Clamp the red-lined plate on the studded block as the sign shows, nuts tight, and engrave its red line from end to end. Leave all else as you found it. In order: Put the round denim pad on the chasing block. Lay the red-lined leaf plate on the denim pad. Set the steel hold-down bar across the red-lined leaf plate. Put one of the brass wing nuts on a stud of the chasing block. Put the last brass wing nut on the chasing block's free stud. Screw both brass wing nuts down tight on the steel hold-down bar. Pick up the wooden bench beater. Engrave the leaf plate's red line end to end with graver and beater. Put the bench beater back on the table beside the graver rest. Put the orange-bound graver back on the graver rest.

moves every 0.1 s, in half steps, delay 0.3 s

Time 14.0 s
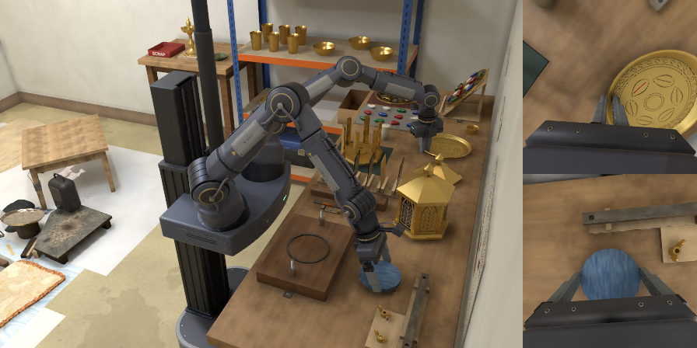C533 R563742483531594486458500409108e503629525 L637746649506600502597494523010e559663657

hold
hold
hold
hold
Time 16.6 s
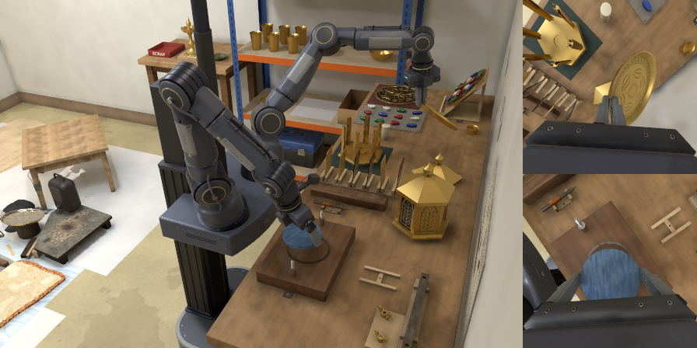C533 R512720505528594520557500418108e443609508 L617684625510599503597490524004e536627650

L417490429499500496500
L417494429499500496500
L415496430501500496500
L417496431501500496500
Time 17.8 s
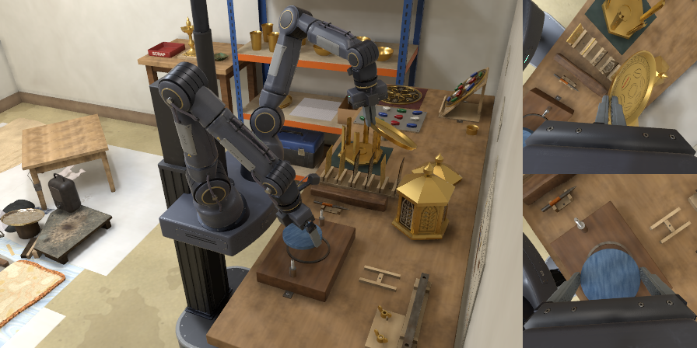C533 R512720504528594520557500418108e443609508 L565679580517598505596482523005e516614644

L420518434501500496500
L427532439501500496500
L448546458
L468554477499502496500
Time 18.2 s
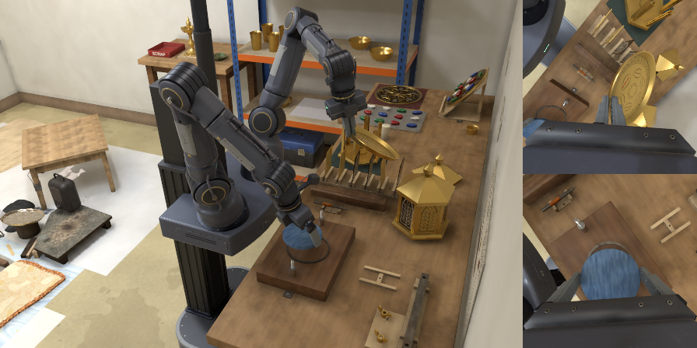C533 R512720504528594520557500418108e443609508 L548681565520598505595479523005e522614637

L486546491
L491530496500500498500
L494514499
hold
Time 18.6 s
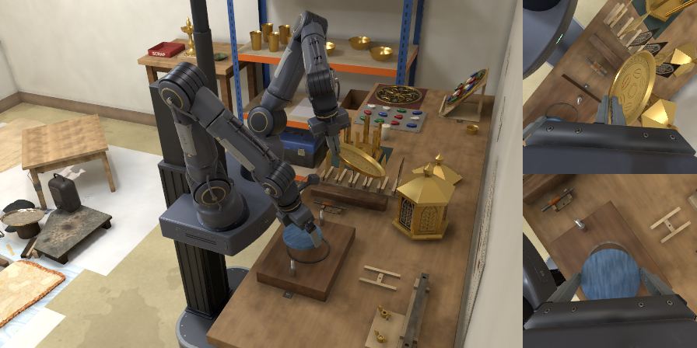C533 R512720504528594520557500418108e443609508 L538691557522597505595477523005e527616630

hold
L500496502
hold
hold
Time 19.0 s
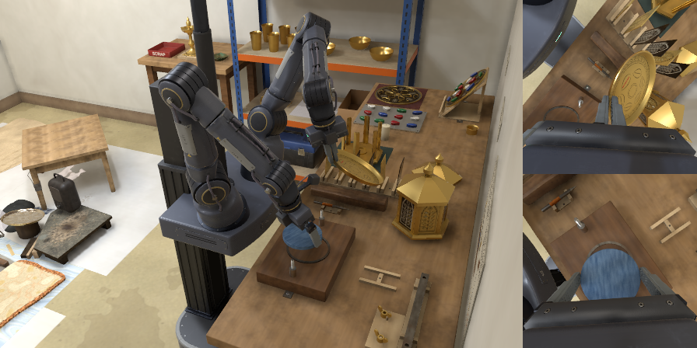C533 R512720504528594520557500418108e443609508 L538694556522597506595477523005e528616629

R499498504 L500498502
L502498502
R499498504
L500498502
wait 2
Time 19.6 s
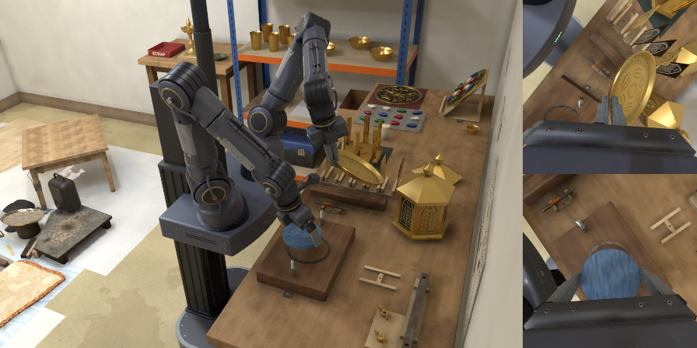C533 R512720505528594520557500418108e443609508 L538694557522597506595477523005e528616629

R503510505
R509524508
R512536511
R514542511
R512542511
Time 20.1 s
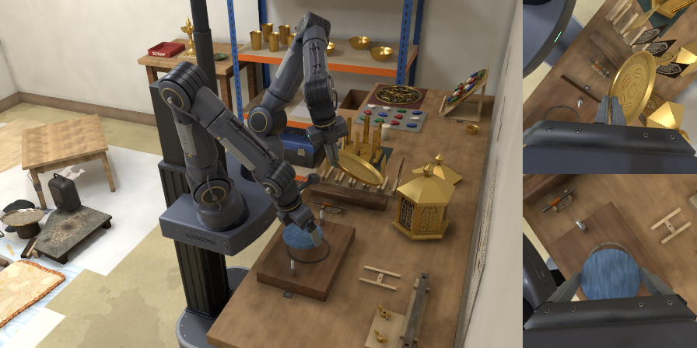C533 R513722505528594520557500418108e447609509 L538694557522597506595477523005e528616629

R508540510
R503530507
R500520502
R500508500
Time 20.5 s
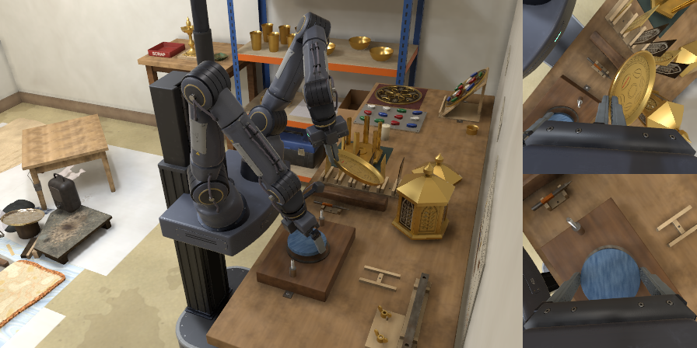C533 R516731507528594520557500418108e460610509 L538694557522597506595477523005e528616629

R500502502500498500510
hold
R498500502500500500500
R489494496
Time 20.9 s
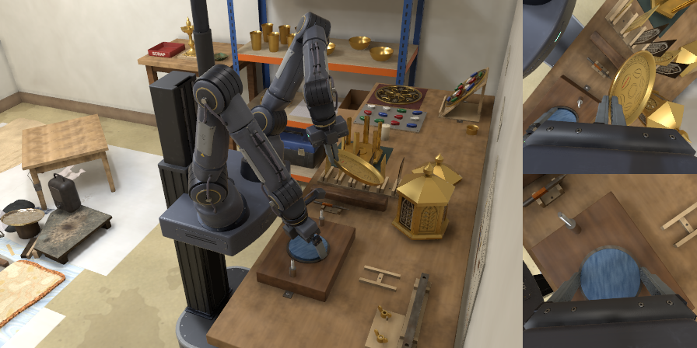C533 R516734508528594520557500418108e463611507 L538694557522597506595477523005e528616629

R482484490
R478464487
R480450488
R484452490
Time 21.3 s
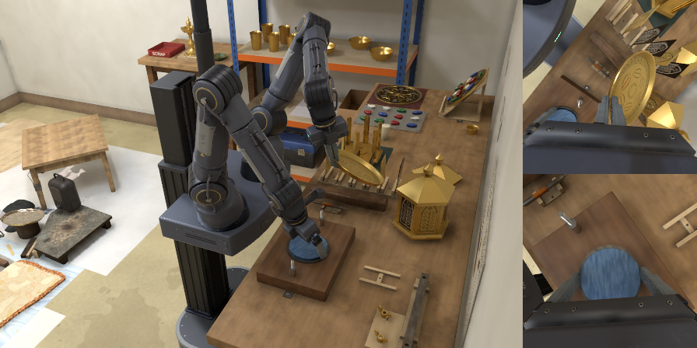C533 R515734507528594520557500418110e460610507 L538694557522597506595477523005e528616629

R489464494
R495480497
hold
hold
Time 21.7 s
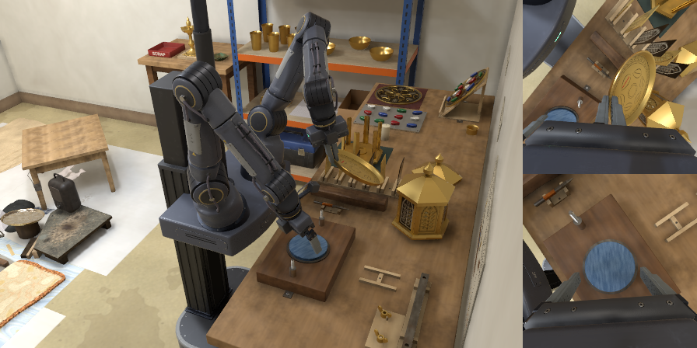C533 R511725505528594520558500418110e447609508 L538694557522597506595477523005e528616629

hold
hold
R495494487500500500496 L491492494501500496500
R493488468500500500485 L483486482
R488480442 L471486465
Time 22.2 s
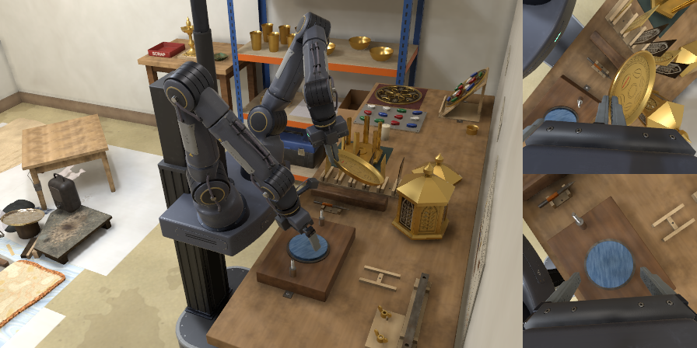C533 R511723504528594520557500418110e446609508 L538694557522597506595477523005e528616629

R486476421500500500472 L460492448e520512447
R482470402 L449496434500500498500e520516427
R480466391498500500471 L443496424499500496500e513516411
R477464387 L436496419e501516402
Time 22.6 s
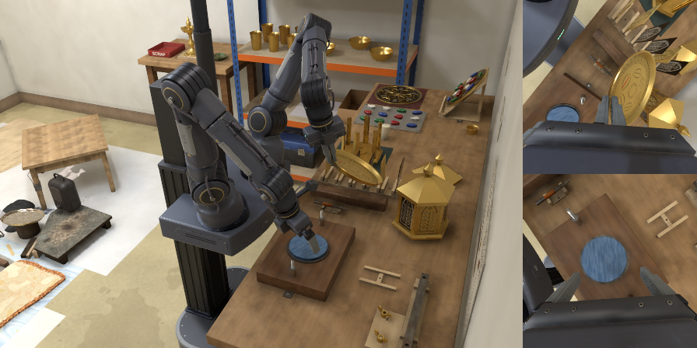C533 R510720495528594520557500418105e443609507 L534692551523597506594476523005e530617621

R477464387500500500490 L434500416
R480470402 L436504419501500496500
R484474415500500500496 L436508417
R489480438 L436514419
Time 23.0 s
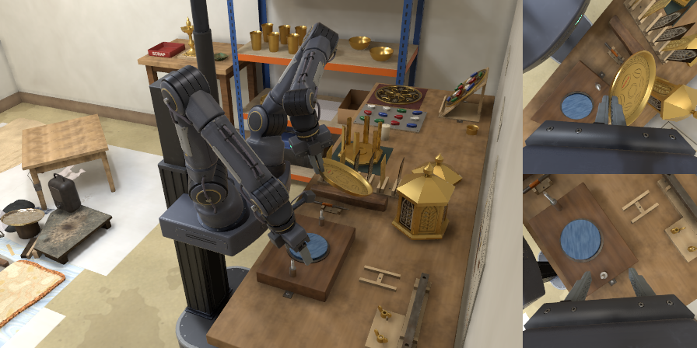C533 R506714472528594520558500418062e447610504 L522692535525597506594475523005e531621602

R494486462 L439522423499500496500
R497492485 L443536430
L448548436499502494500e464542419
L460556450502502492500
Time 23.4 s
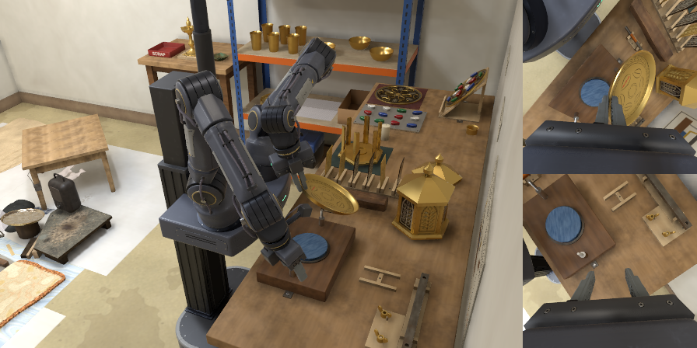C533 R503709456528594521558501418055e454612501 L509695517526596507594473523005e524626581

L470558469503500488500
L481558486501500486500
L488552497501500484500
L494544501503500484500
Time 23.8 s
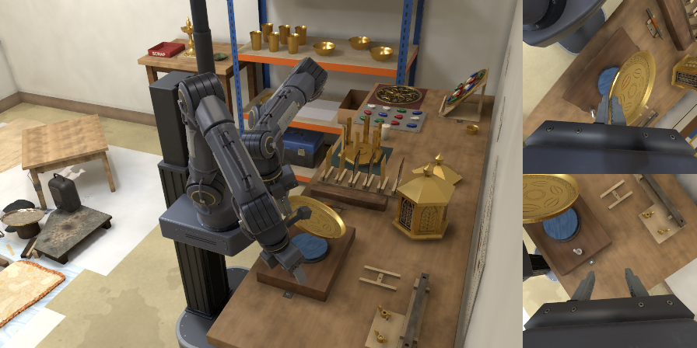C533 R503708454528594520558500418055e454612501 L499706504530595508592469522005e516635566

L494538501503500486500
L496530501503500488500
L493528503502500490500
L493524503502500490500
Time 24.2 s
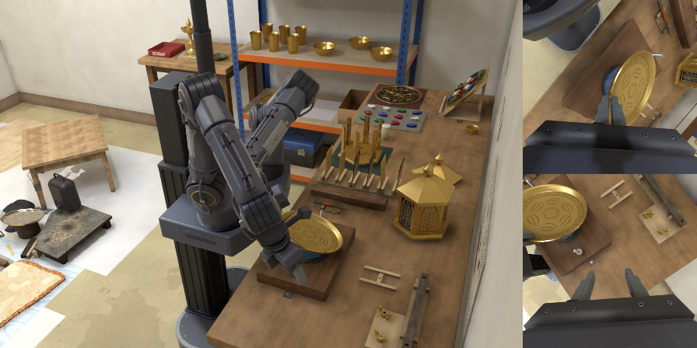C533 R503708454528594520558500418055e454612501 L497717502540591510589459521005e511638560

L494522501502500492500
L494522501502500492500
L495524503501500494500e495518487
R500498502 L495526503501500496500
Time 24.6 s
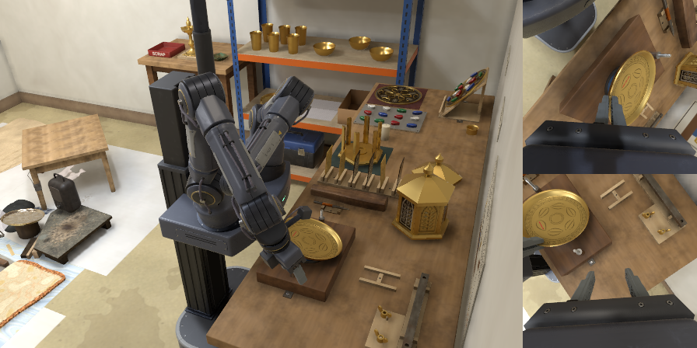C533 R503708454528594520558500418055e454612501 L496723502546588511586453521005e507641556

L496526501501500496500
L494522501501500496500
L493520503
hold
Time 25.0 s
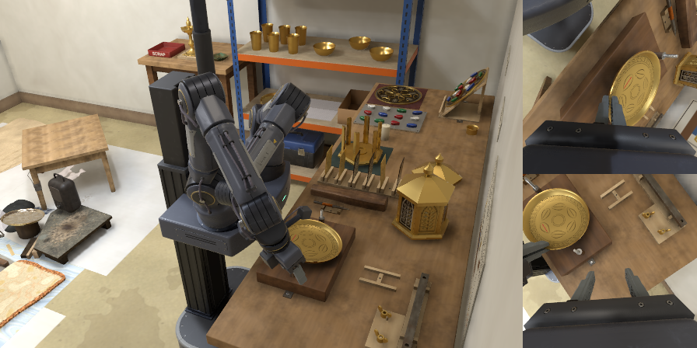C533 R503708454528594520558500418055e454612501 L495728502549586512584449520004e505645553

hold
L498498502
hold
L498498502500500500515
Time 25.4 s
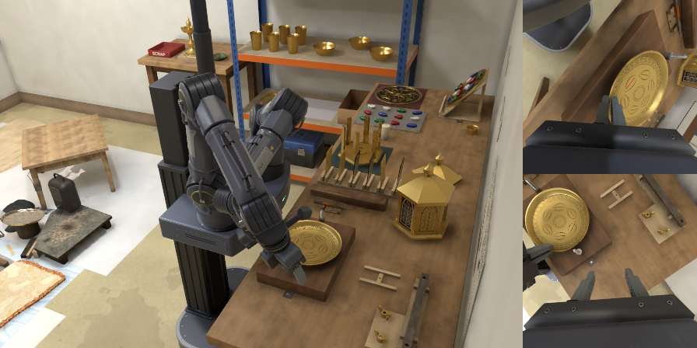C533 R503708454528594520558500418055e454612501 L494732502551585512583448520004e504646552

hold
hold
hold
R500498502498498500500 L500496502
R503500503496492501500 L494484501
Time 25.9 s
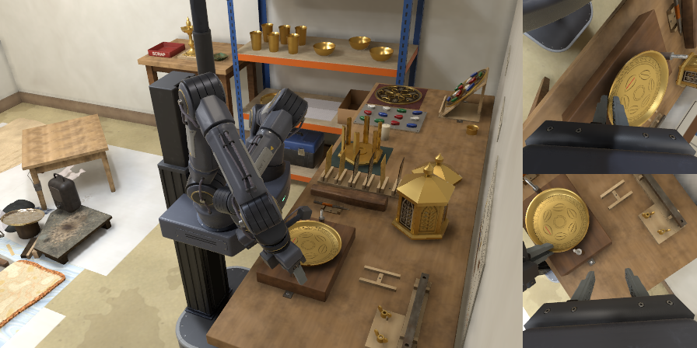C533 R503708454528594520558500418055e454612501 L494732502550585513583448520019e504647552

R512502503494484501497 L488468499
R522504503490470500500 L482448498
R530506502484458501500 L488432497
R539508500477444501500 L527432498
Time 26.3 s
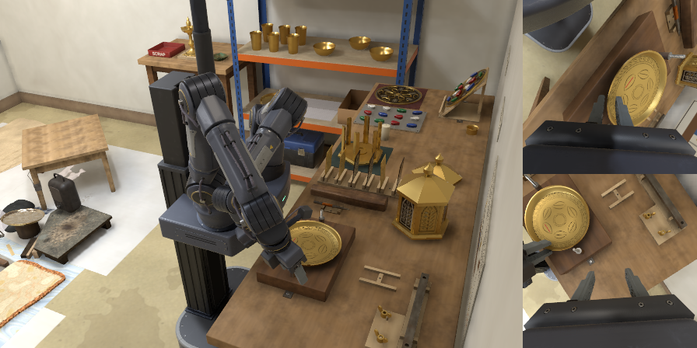C533 R504709454527594519562499422055e455612501 L493729501551585513583448520019e503645552

R547510500473432502500 L572444507e545474530
R553510499473426502497 L593460545e569462552
R557512500473424502495 L586468584e574446575
R555512500472420504500 L572470614e566436594
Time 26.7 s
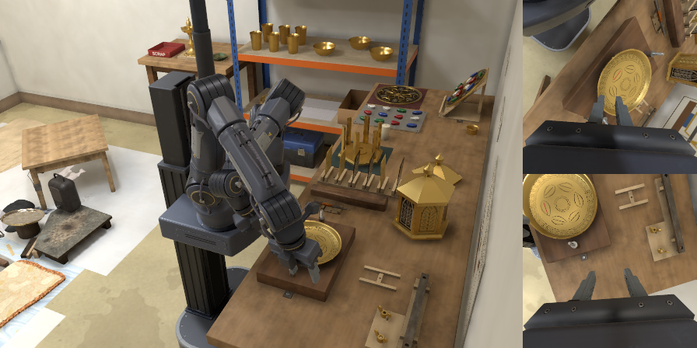C533 R512711454519597514587490452052e462613501 L498716501550585512583448520019e506640557

R555510500474420505500 L559468623e553438604
R553510499476422507500 L551470624e542444609
R554512497477422509500 L550470627e533448620
R551510499481428512500 L549470625e522452624
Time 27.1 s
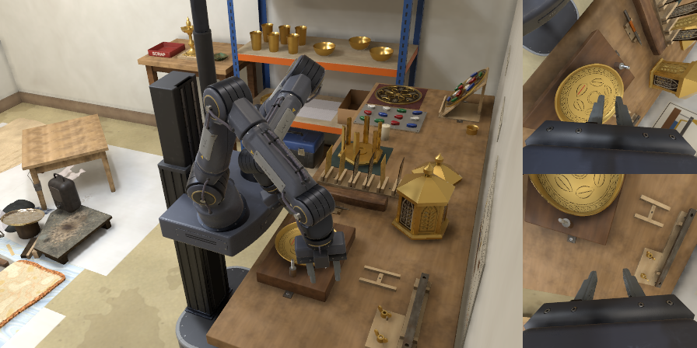C533 R524714453511599504599489509047e471616500 L514710521551585512583448520019e520627576

R546508498483436513497 L551470626e510458633
R535506499488448510497 L551470626
R524504501492462509497 L549472625
R516502499494474507500 L547470625
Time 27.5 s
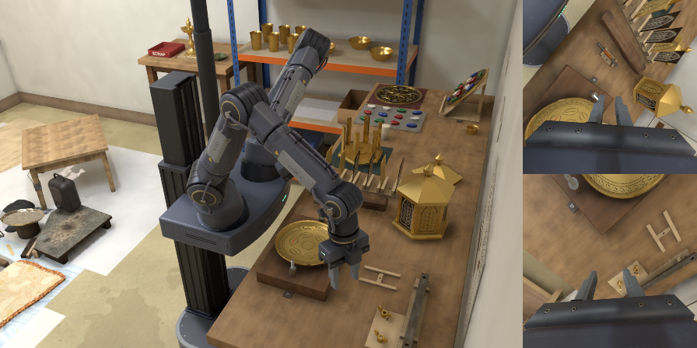C533 R535716452503600493580501560047e480620500 L525703548551585512583448520019e524617603

R514502501495478505500 L550470627
R512502501495482503500 L546468629
R512500501495482503500 L538470627
R518502500494472507500 L531468631
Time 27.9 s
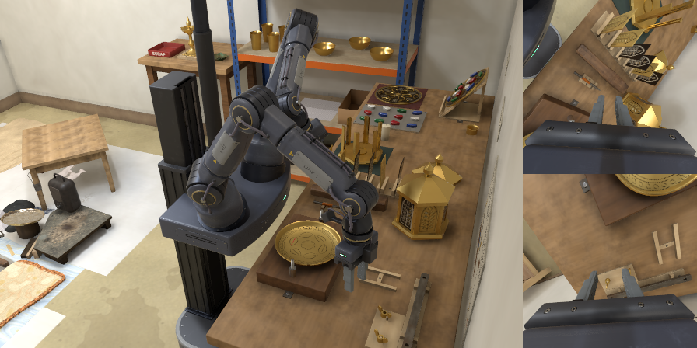C533 R539717452500599489564509576044e484622500 L535698574550585512583448520019e513611636

R527504500493460513500 L524470634
R539508498492446517500 L516470634
R546510498491436521500 L511470631
R552510497491426525500 L506472624
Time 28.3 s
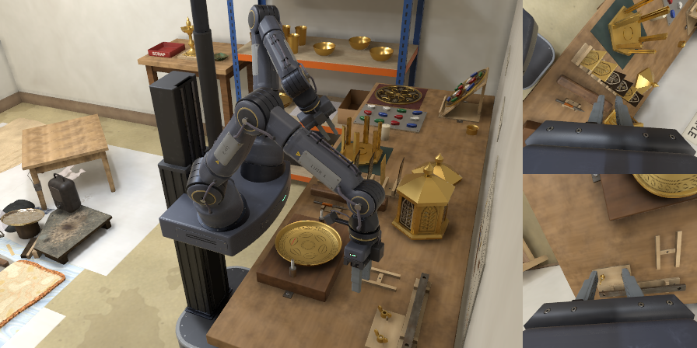C533 R544718452497599485546515587044e488624500 L542692601550586512583448520019e479615660

R556510498492424527500 L503476609
R556512498493424531500 L503482582
R556512496495422534500 L502486556
R554510495497424534500 L502492527
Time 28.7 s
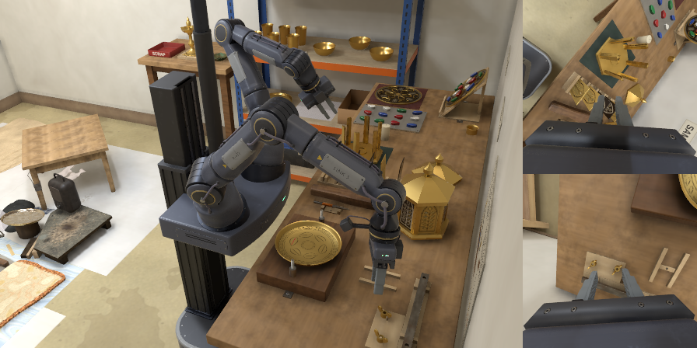C533 R555720452490596476495524597044e497632500 L544687626550586512583448520019e454629670

R554510495498426536500
R554510497498430536500
R550512496499434535500
R541520499498442528500
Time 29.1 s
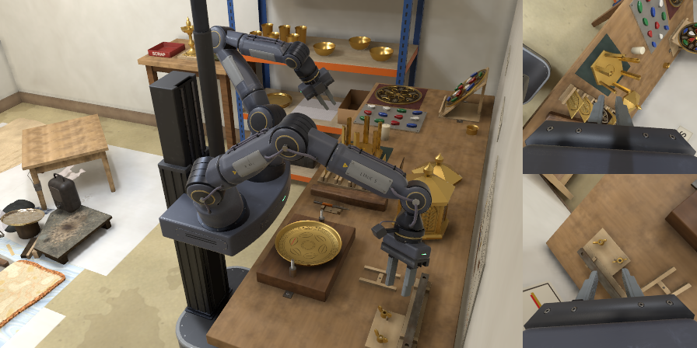C533 R567723451482592465439518578044e509644500 L544685634550586512583448520019e450632671

R533530497499454522500
R519536498499474512500
R506536499
R498522500
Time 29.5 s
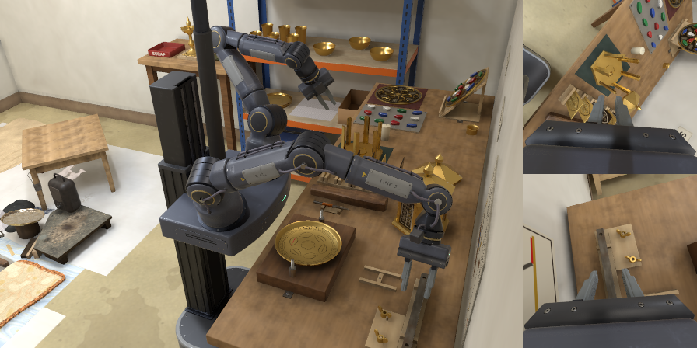C533 R576727451479587456411502546044e517657502 L544685634550585513583448520019e450632671

hold
hold
hold
hold
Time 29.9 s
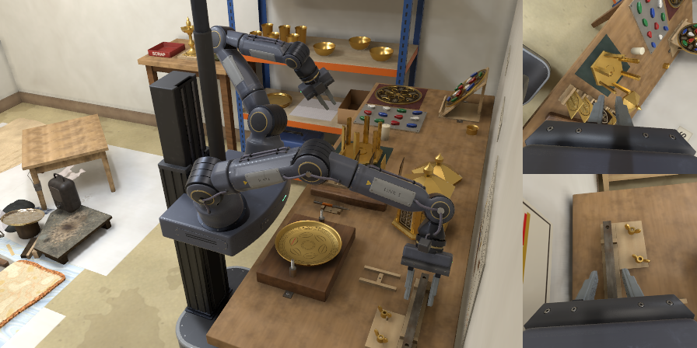C533 R577732450479587455409500542044e518660502 L544685634550585513583448520019e450632671

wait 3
L496498499
hold
L496498499
hold
hold
R496510499
R496522499
R496530499
R498532500
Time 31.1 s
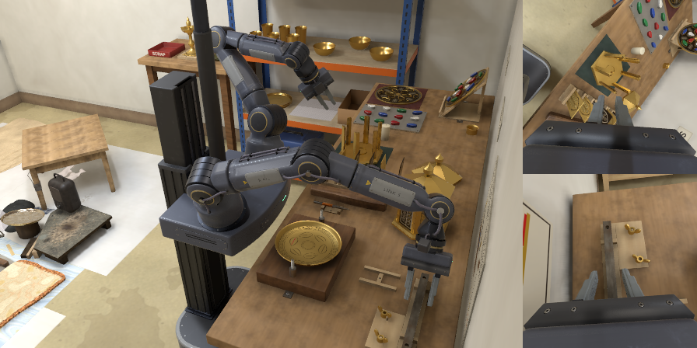C533 R577732450479587455409500542044e518660502 L544685634550585513583448520019e450632671

R496528499
R496522501
R498510500
hold
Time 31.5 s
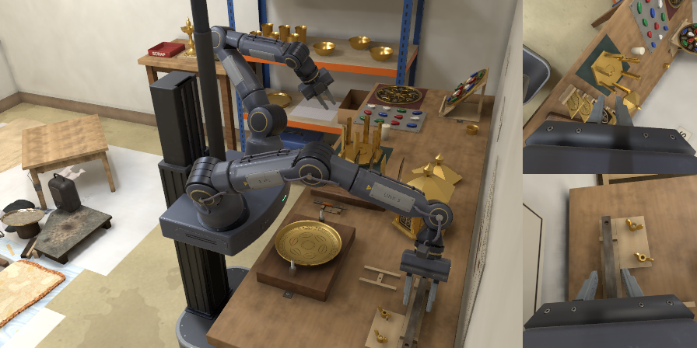C533 R577739450479587455409500542044e519663501 L544685634550585513583448520019e450632671

hold
R498498502500500500460
R498498502500500500460
R498498500500500500460
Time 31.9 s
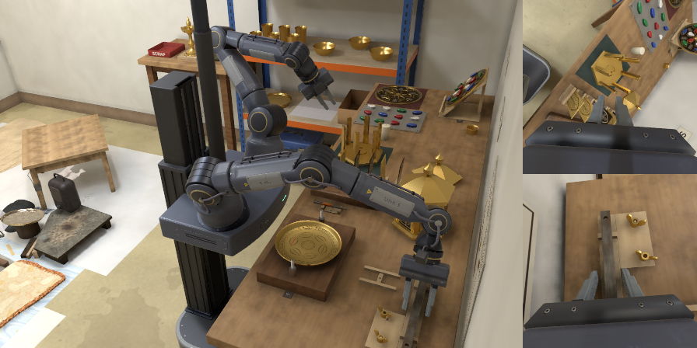C533 R577741450479587455409500542044e519664501 L544685634550585513583448520019e450632671

R498498500
R498500500500500500471
hold
hold
hold
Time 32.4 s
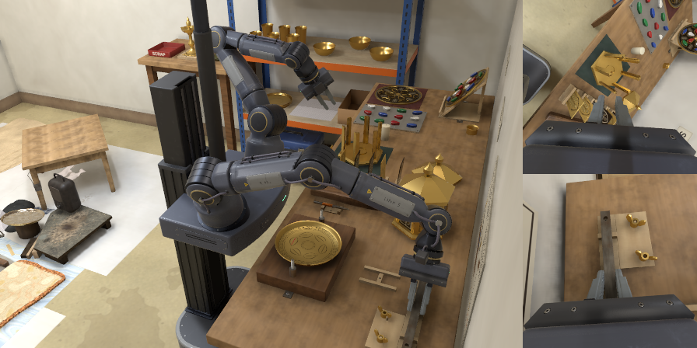C533 R577741450479587455409500542020e519664501 L544685634550585513583448520019e450632671

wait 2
R498484502
R495466505
R478452518
R455452539
R431456563e457394538
R414464578
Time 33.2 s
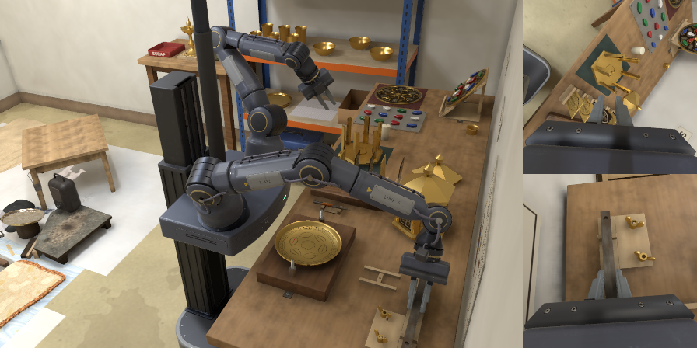C533 R576737451479587455409500542019e518658502 L544685634550585513583448520019e450633671

R404470586
R401472587
R401472587
R401472587
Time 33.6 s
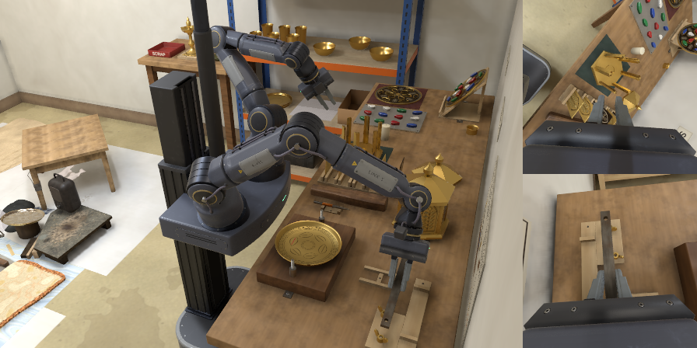C533 R561729464480587454409501542019e506636510 L544685634550585513583448520019e450632671

R404472586
R404472586
R404472586
R409474581
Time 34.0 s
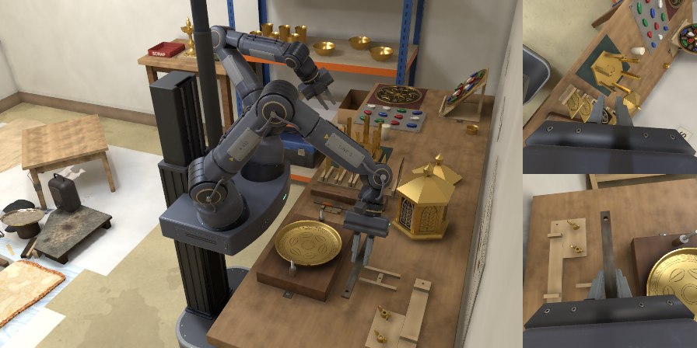C533 R541724482480587455409501542019e491621517 L544685634550586513583448520019e450632671

R416480574
R434490557
R459506536
R482518517
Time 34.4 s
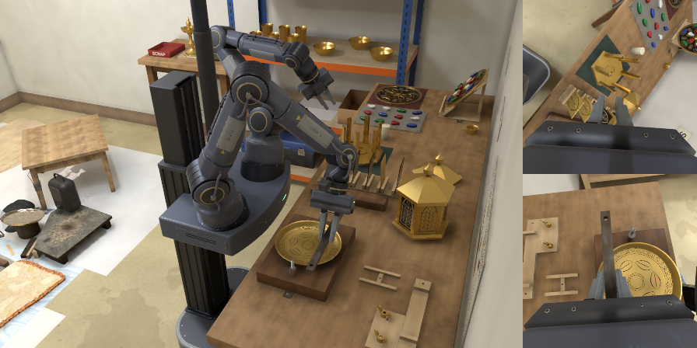C533 R521718500480587455409501542019e476612521 L544685634550585513583448520019e450632671

R495516503
hold
hold
hold
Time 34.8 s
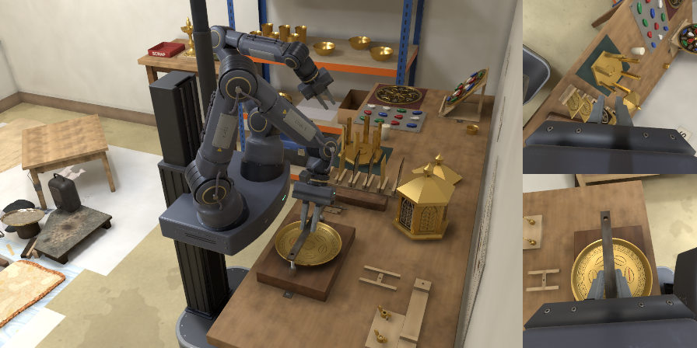C533 R514720506479587455409500542019e475612523 L544685634550585513583448520019e450632671

hold
hold
R500500498
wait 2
R500498500
hold
